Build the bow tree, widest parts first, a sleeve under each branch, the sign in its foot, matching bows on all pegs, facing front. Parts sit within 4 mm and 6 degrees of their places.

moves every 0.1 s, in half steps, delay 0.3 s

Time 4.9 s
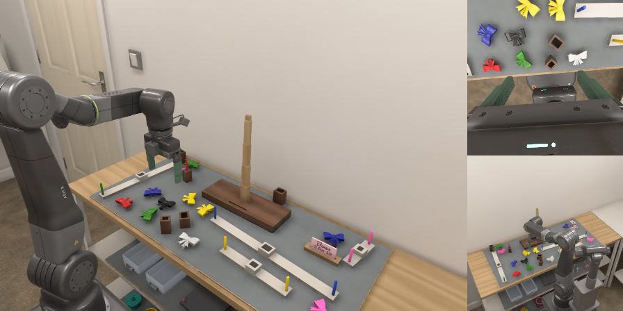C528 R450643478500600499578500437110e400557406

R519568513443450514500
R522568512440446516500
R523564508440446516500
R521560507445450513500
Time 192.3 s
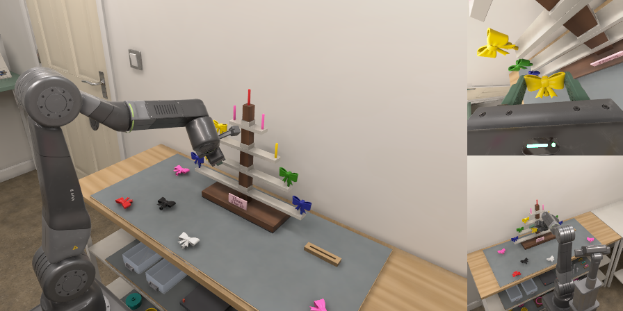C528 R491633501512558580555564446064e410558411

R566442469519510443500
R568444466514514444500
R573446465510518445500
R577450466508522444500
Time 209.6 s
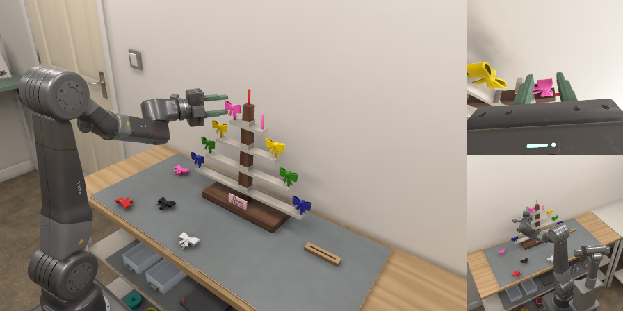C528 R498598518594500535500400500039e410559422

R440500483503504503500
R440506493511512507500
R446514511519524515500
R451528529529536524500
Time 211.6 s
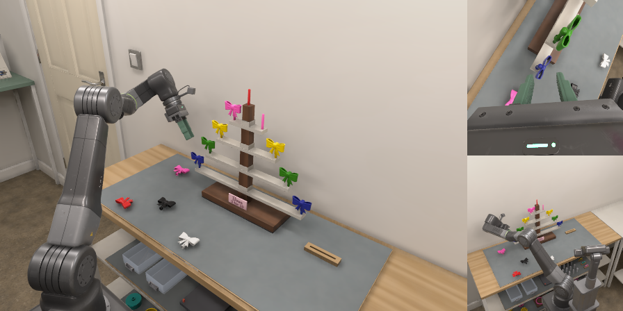C528 R462647546536588470481475405039e412587477

R485586533531536524500
R490576524523526516500
R494564515516516510500
R496544509509508506500
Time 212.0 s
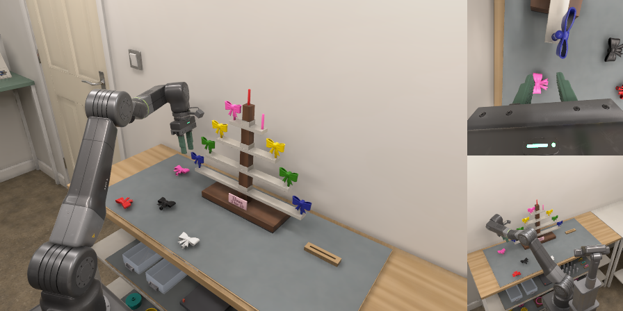C528 R458666555507599490452495413039e417589478

R498528501
R499514498502500500500
hold
hold
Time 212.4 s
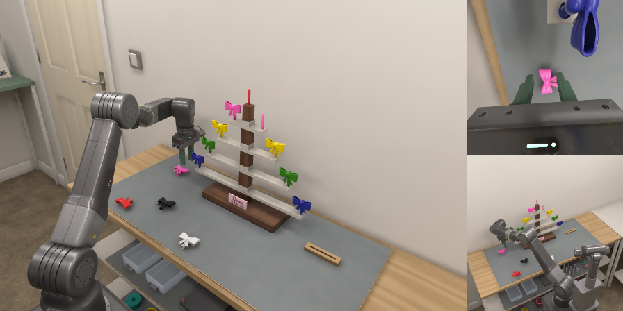C528 R456678559499600499442499418039e419591480

hold
R500498498
R500508498
R501524496
R501538496
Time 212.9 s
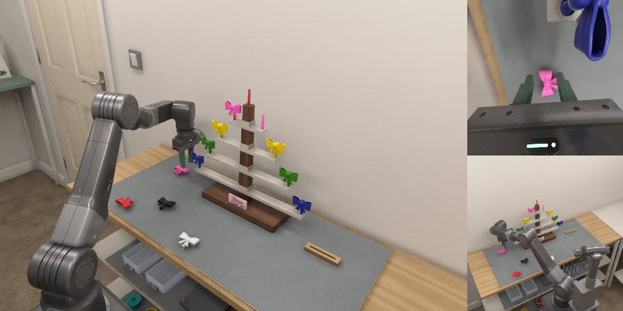C528 R456680559499600499443499418039e419591480

R500544498
R499538498
R499526498
R501512496
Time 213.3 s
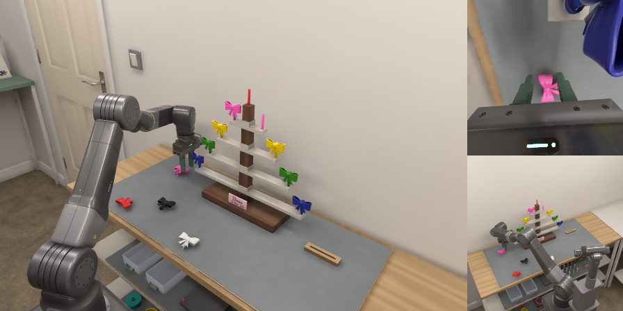C528 R457687559499600499443499418039e420593482

R500504498
hold
hold
hold
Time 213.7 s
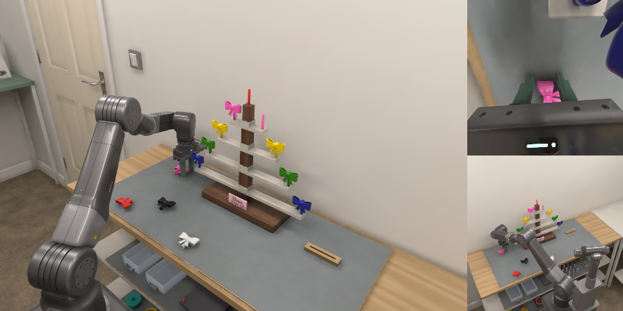C528 R456691558500600499443499418039e420594483

hold
R501498496500500500483
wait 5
R500494498
R500482498500500500494
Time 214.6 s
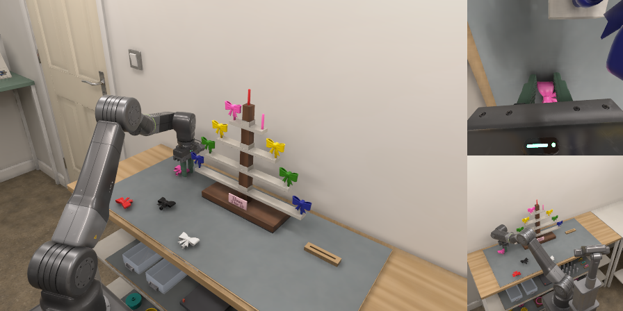C528 R456691558500600499443499418026e420594483

R499466498
R499452498506500500500
R500440494513500499500
R500426484516498500500
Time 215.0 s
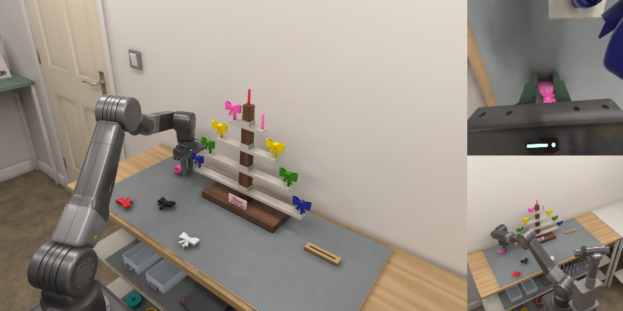C528 R457689558500600499443499418026e420593482

R499416471518496502500
R501404455523492508500
R502394443529490509500
R505388431534488511500
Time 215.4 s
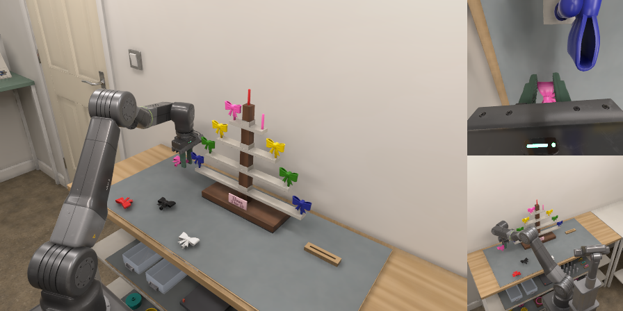C528 R456675556500600508443507418026e418583471

R509386424541486510500
R516386420548486506500
R521388417553490501500
R532392415555494495500
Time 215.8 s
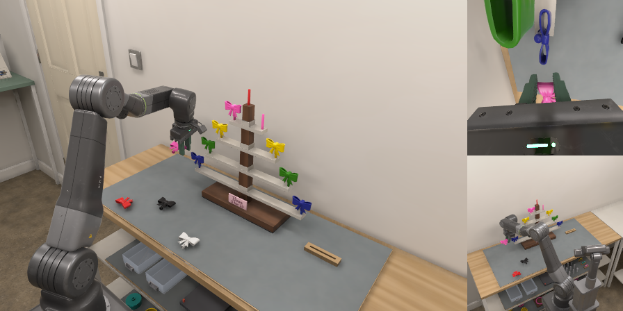C528 R457656546493596527448519417026e417571454

R542394416557500488500
R552396416559506480500
R562396417558512473500
R576402420554520466500
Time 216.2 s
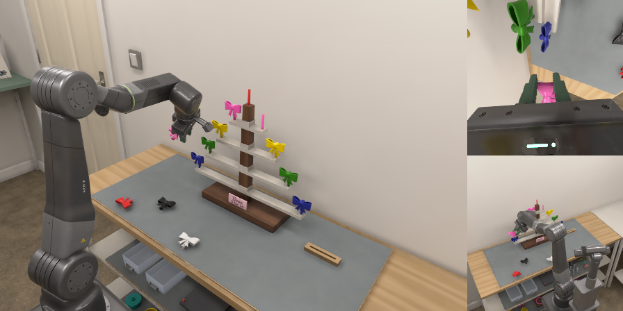C528 R462632529489579560454549426026e411560424

R588406423549526461500
R601412427541532459500
R612420431535538459500
R622432442528540462500
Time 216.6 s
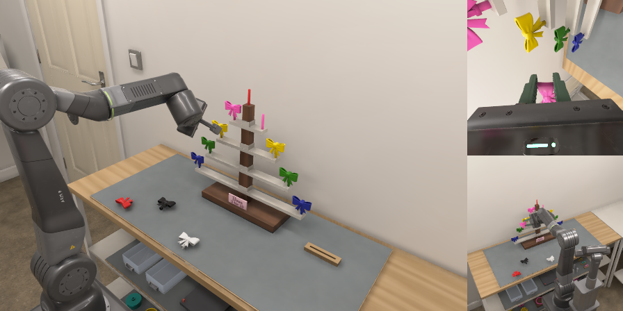C528 R475611511507548588462583458026e400557404

R628442450521538464500
R629456464516534471500
R621470477510530478500
R603486491506522485500
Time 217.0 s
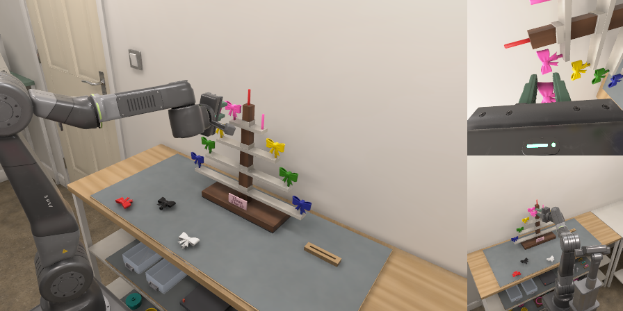C528 R498593496540516590483598490026e395557401

R581498498502514492500
R553506501501508496500
R528510503500504498500
R510506502500502500500
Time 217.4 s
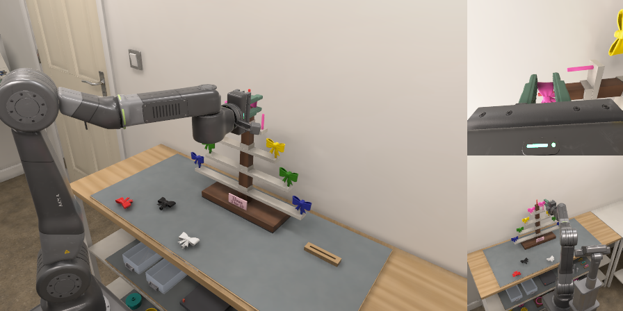C528 R526587491561500579499600500026e409557408

hold
hold
R498500501
hold
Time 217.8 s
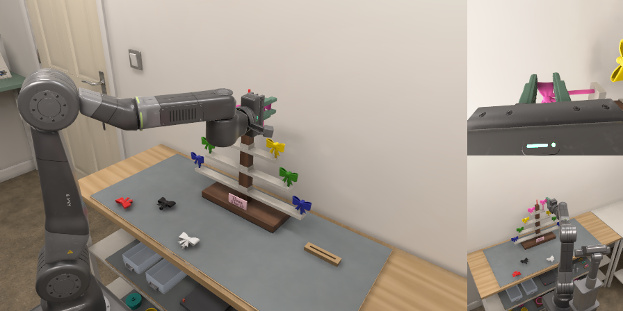C528 R532588491563500577500600500026e413558410

R498500500499496498500
R499498498497492495500
R500502498
R500506500
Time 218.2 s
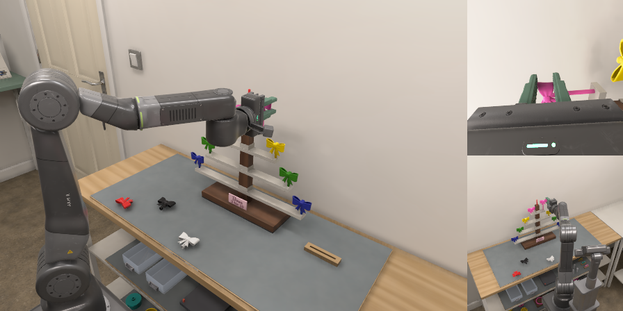C528 R532588491563500578501600500026e413558410

R498508501
R498508500
R498508500
R498508500
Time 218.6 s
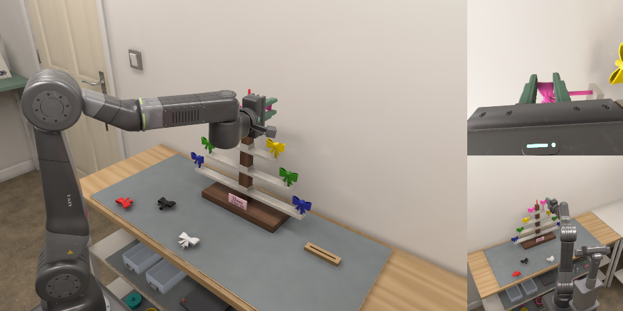C528 R532589491561500580502600499026e414558410

R498510500
R498510500
R498510500
R498510500
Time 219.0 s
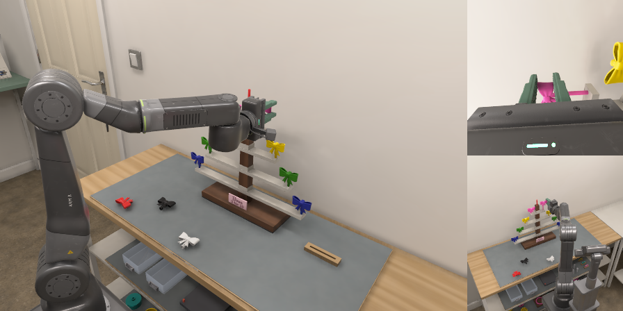C528 R532592491561500580502600499026e415558410

R498510500
R498510500
R498510500
R498510500
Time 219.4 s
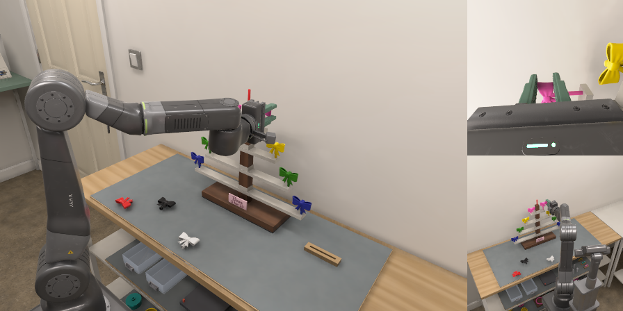C528 R532594491561500580502600499026e416558410

R498510500
R498510500
R498510500
R498510500
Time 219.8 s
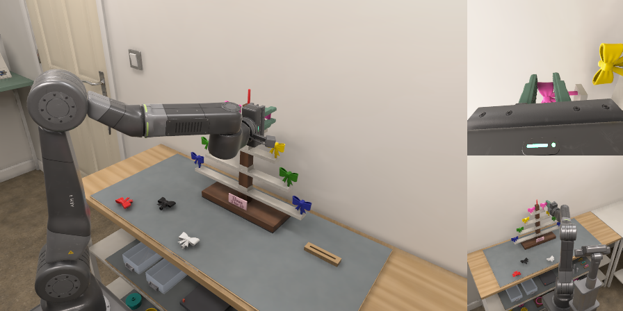C528 R532596491561500580502600499026e417559411

hold
hold
hold
R498498500498500500510
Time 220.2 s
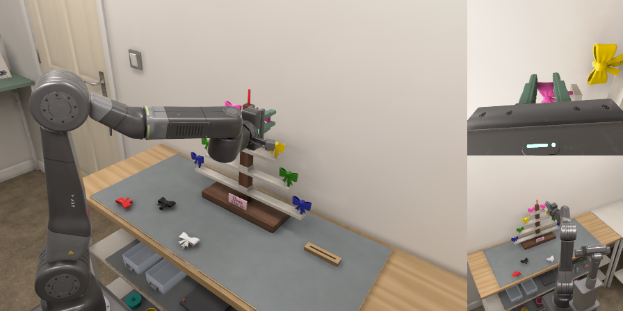C528 R532598491560500580502600499026e418559411

R498498500498500500509
hold
hold
hold
hold
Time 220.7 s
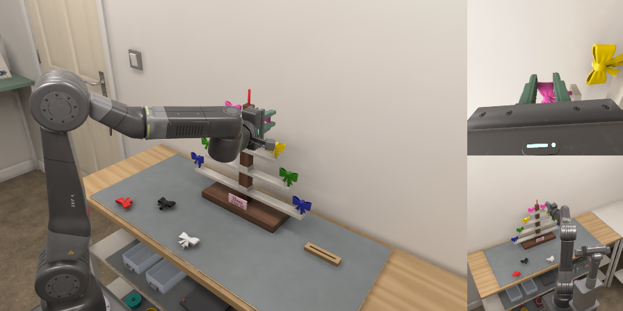C528 R532598491560500580502600498026e418559411

hold
R498500500
hold
hold
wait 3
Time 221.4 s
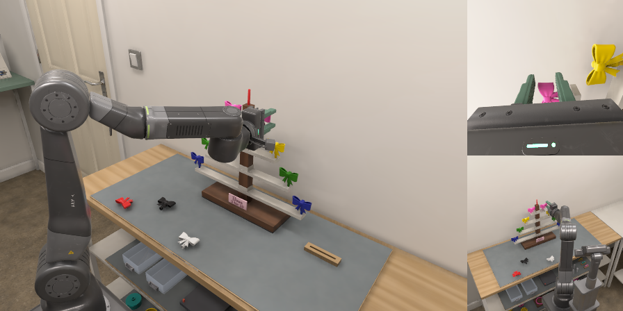C528 R532598491560500580502600498035e418559411

hold
hold
R498498501
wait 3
R489500487500500500540
R477500476500500500540
R469498467500500498540
R462502470501496496540
R451514483503490488523
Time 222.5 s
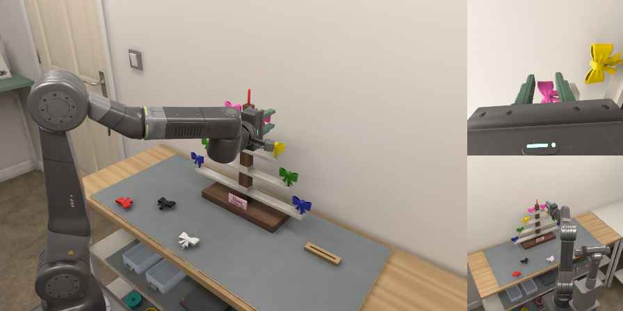C528 R531599489560500580502600498035e417559410

R436524500503482480500
R418534514504470466500
R404540519508460452500
R400542520510454445500
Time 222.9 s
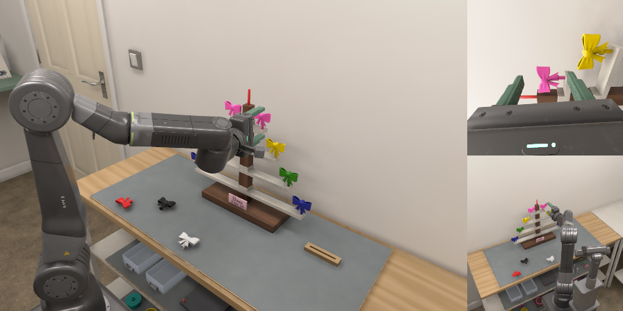C528 R520601485555494584510599500075e411558407

R400542522509450438500
R400542522510448436500
R402542521510446436500
R405542517510446436500
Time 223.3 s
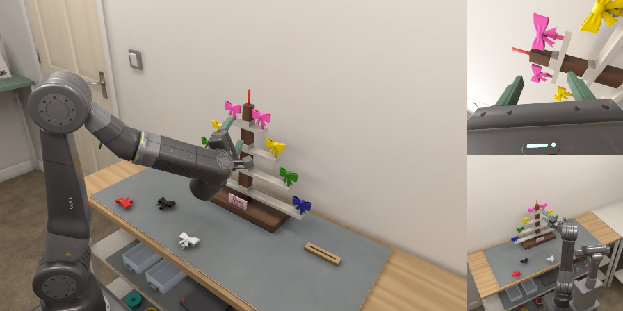C528 R502609488526477594540591511076e419559409

R408546514508446436500
R410546512508446436500
R412546513510446436500
R415548511510446436500
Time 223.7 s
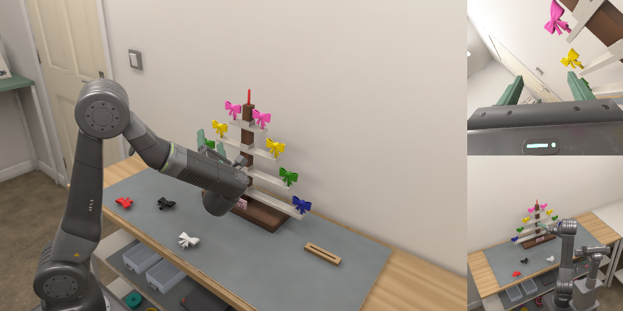C528 R480619493472470591569559541076e439565416

R418550508508446436500
R420550507508446436500
R422550507508448436500
R426552506508448436500
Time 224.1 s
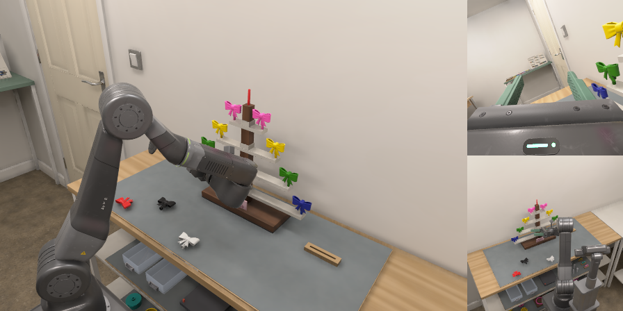C528 R463629495429488570566522571076e444569425

R429552505510448436500
R431554505510448436500
R433554506510448436500
R434554506508448436500
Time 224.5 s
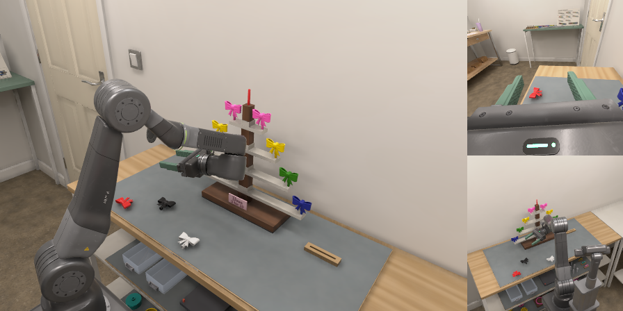C528 R447640496410523538537492592076e437568434

R436556507508450436500
R436558509510450436500
R435558510510450436500
R435558512509450438500
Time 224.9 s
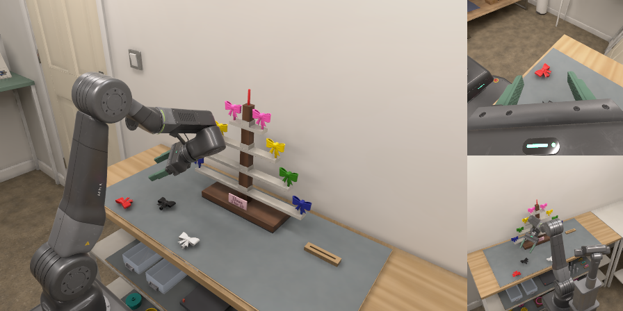C528 R433652498422561508492478597076e424565437

R434560514509452440500
R436558515509458447500
R440552516507464454500
R450546512504472466500
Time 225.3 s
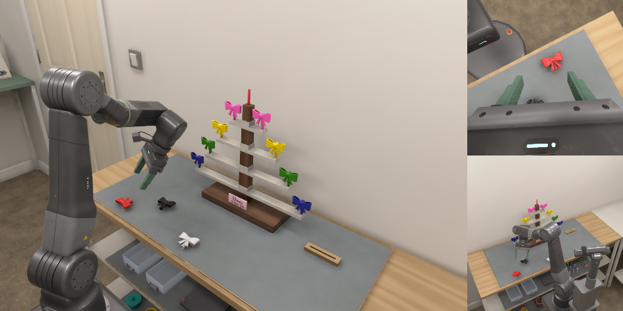C528 R419665501457590490449485584076e409562437

R458542510504480476500
R472532505503490486500
R483522502502496492500
R494512499
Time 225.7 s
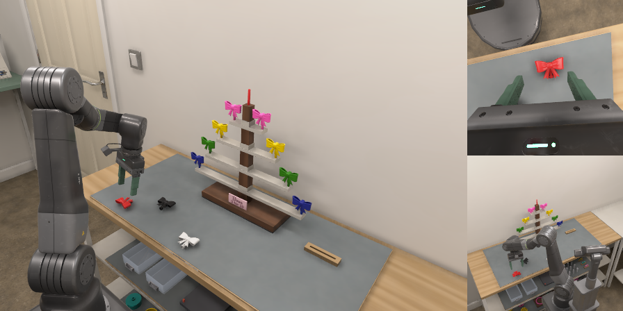C528 R409675504483598487430498571076e401562438

R499504498
hold
hold
hold
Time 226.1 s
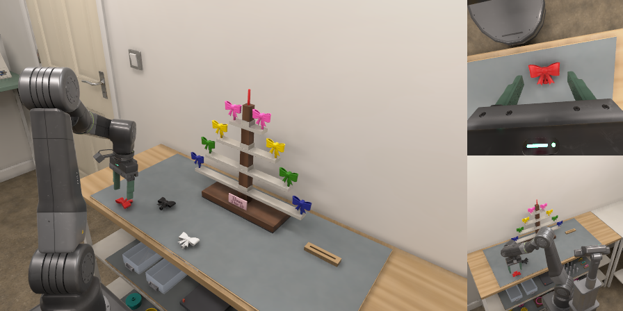C528 R406679504489599488428501569076e398563440

hold
R503498497
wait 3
R499516498500498500500
R497534495
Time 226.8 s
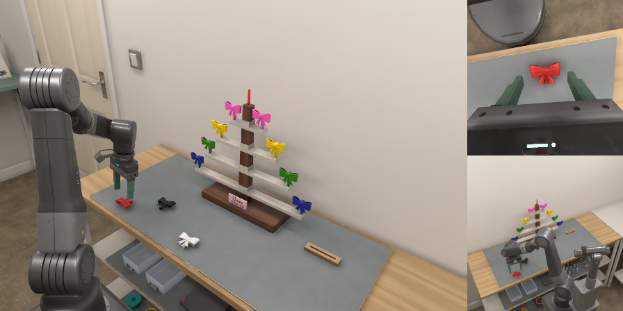C528 R406679504489599488428500569076e398563440

R496544493
R494542492
R496534493
R497520495
